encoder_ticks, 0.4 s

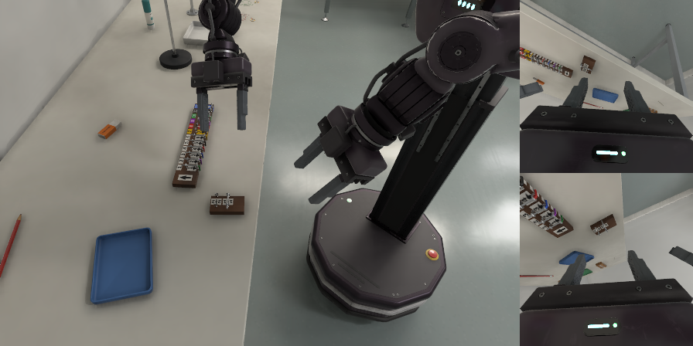R joints 4 83 -14 113 -42 8 90, 509 -291 139, 50 50 -70, -46 84 27, 70. L joints 111 15 -118 104 -40 -7 151, 511 -77 150, 36 -38 -85, 49 85 -18, 60. Torso joints 767. Camera 843 102 583, -49 -43 -75, -68 74 2
2098,2990,1889,3331,1571,2134,3068,70,3308,2223,704,3227,1597,1971,3764,60,767

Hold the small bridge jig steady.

2414,2762,1724,3232,1260,1946,2969,70,3205,2172,666,3197,1746,1798,3612,60,766
